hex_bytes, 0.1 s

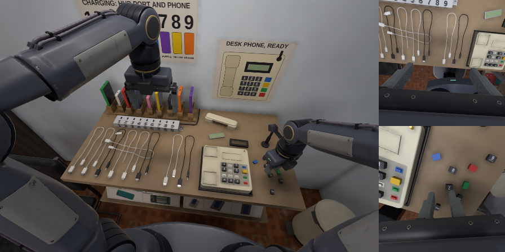R 311 587 299, 0 100 0, 94 0 33, 27. L -104 344 382, 0 100 0, 99 0 -12, 110. Base. Camera 1511, 0 75 66, 100 0 0

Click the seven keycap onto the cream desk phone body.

7FF8308347F7816863C1B800800800800800800000800800800
